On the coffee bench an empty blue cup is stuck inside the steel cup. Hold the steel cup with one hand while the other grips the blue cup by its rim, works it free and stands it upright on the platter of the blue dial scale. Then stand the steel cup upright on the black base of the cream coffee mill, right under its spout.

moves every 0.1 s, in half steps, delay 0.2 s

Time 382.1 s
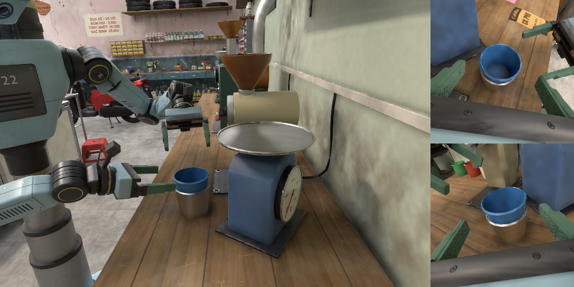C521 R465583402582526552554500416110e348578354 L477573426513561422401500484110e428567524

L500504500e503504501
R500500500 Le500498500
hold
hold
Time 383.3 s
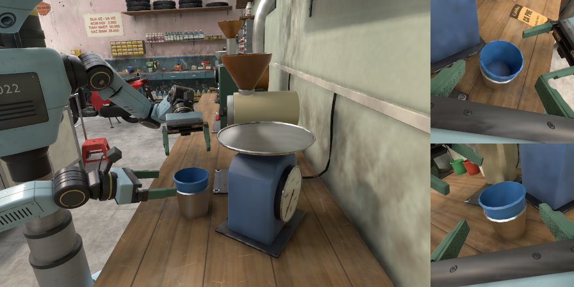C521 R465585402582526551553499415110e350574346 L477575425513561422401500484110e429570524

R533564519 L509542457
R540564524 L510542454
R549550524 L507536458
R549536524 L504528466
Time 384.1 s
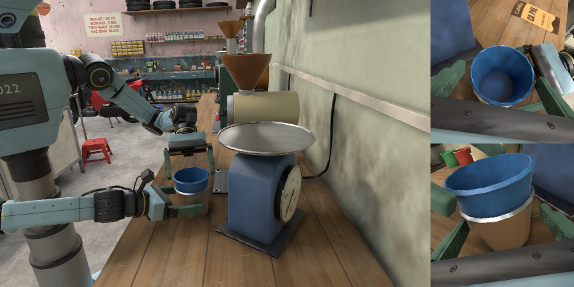C521 R480603411582526552554500416110e365573363 L480588410513561422401500484110e435575514

Re513492516 L500506491
R503502501
hold
L500502500
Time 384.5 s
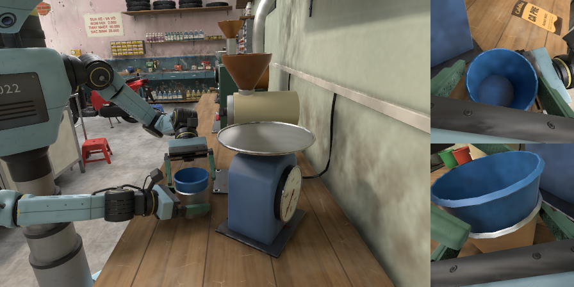C521 R483604413582526552554500416110e367572368 L480590408513561422401500484110e436576512

R500500500500500500460 L500502500500500500460
R500500500500500500460 L500500500500500500460
R500500500500500500460 L500500500500500500460
L500500500500500500471
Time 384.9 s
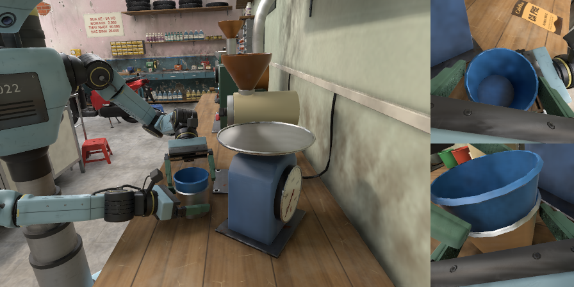C521 R483604413582526552554500416110e367572368 L480590408513561422401500484095e435576512

hold
R500500500500500500460
hold
hold
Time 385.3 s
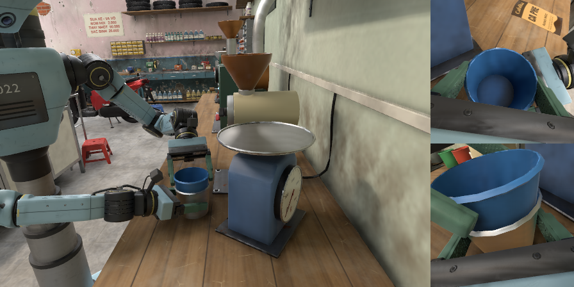C521 R483604413582526552554500416089e367572368 L480590408513561422401500484094e436576512

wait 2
L500500500
L500494500
L500488500
L500484500
L498484501
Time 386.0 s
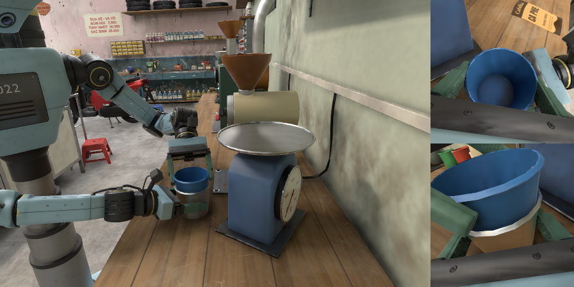C521 R484603413582526552554500416089e367572367 L480589408513561422401500484094e436575512

L498486501
L500486500
hold
L497486499
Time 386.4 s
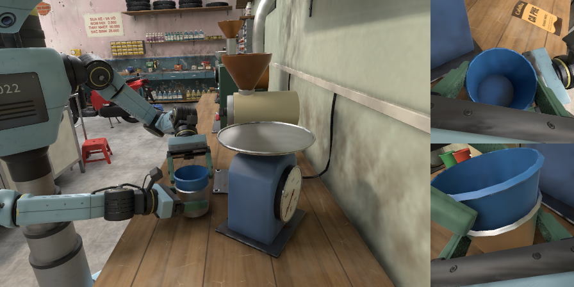C521 R484602413582525552554499416089e367572367 L481588408513562422401500484094e437575512

hold
L498486501
hold
hold
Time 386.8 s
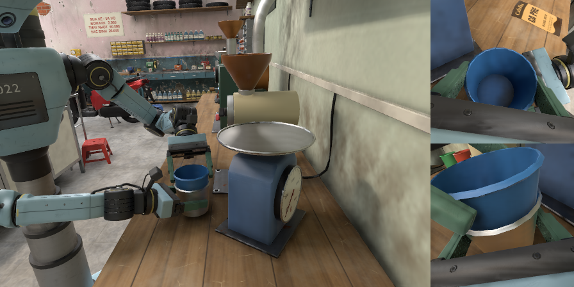C521 R484602413582524552554499416089e367572367 L481588408513562422401501484094e437575512

hold
L497486499
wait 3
L500486500
hold
hold
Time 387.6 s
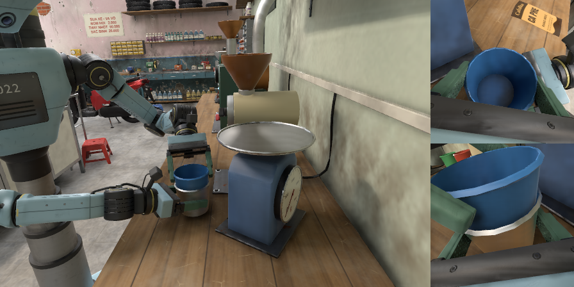C521 R484602413582524552554499416089e367572367 L480587408513562423401501484094e437575512

L497486499
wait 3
L500486500
hold
hold
L497486499
hold
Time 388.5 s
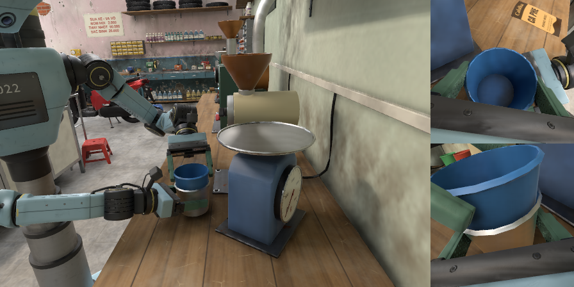C521 R484602413582524552554499416089e367572367 L481587408513562423401501484094e438574512

hold
hold
L500486500
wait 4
L500486500
hold
L500484500
hold
L500486500
hold
hold
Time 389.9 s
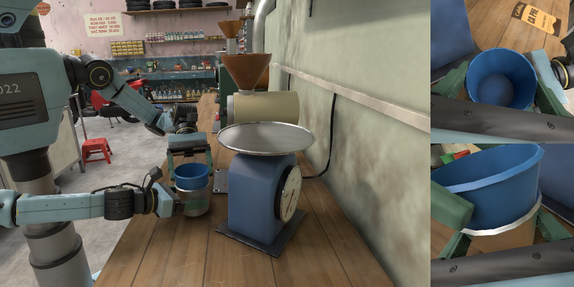C521 R484602413582524552554499416089e367572367 L481586408513562423401500484094e438574512

L500486500
hold
hold
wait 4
L498492501
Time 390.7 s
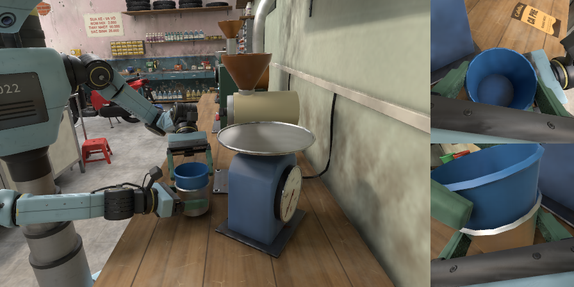C521 R484601413582524552554499416089e367572367 L481586408513562422401500484094e438574512

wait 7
L500490500
hold
L500492500
hold
hold
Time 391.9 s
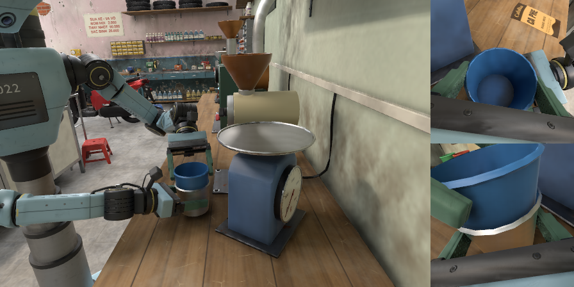C521 R484601413582524552554499416089e367572367 L481586408513562422401500484094e438574512

L499490503
hold
L498492501
hold
hold
L498490501
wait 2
L500492500
hold
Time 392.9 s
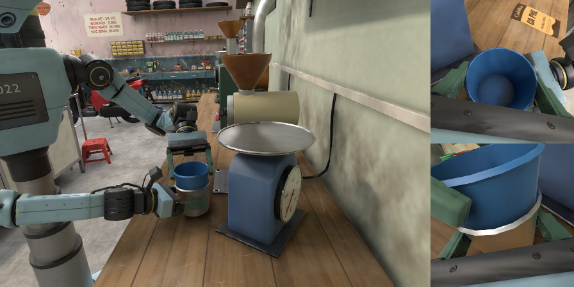C521 R484601413582524552553500416089e367572367 L481586408513562422401500484094e438574512

hold
hold
hold
L499490503
hold
L498492501
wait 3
L498490501
hold
L500492500
hold
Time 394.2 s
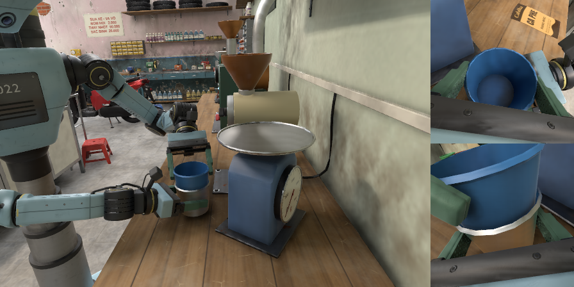C521 R484601413582524552554499416089e367572367 L481585408513562422401501484094e438574512

hold
L499490503
hold
hold
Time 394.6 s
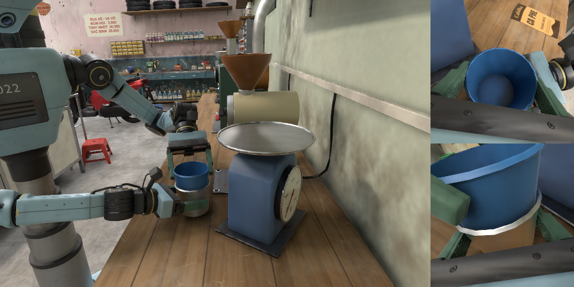C521 R484601413582524552554500416089e367572367 L481585408513562422401500484094e438574512

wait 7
L498490501
hold
L498492501
hold
L500492500
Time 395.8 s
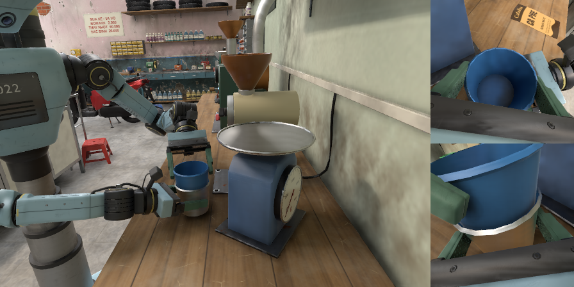C521 R484602413582524552553500416089e367572367 L481585408513562422401500484094e438574512

hold
hold
hold
L499490503
hold
L498492501
hold
hold
hold
L498490501
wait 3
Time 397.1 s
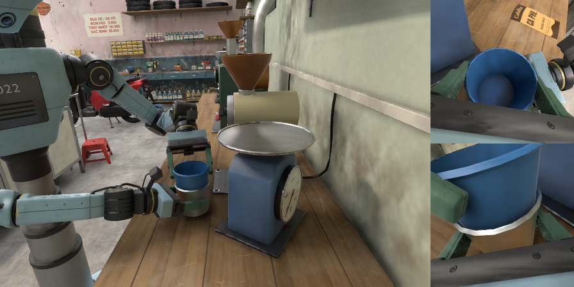C521 R484601413582524552554500416089e367572367 L481585408513562422401501484094e439574512

hold
hold
L501492502
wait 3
L498490501
hold
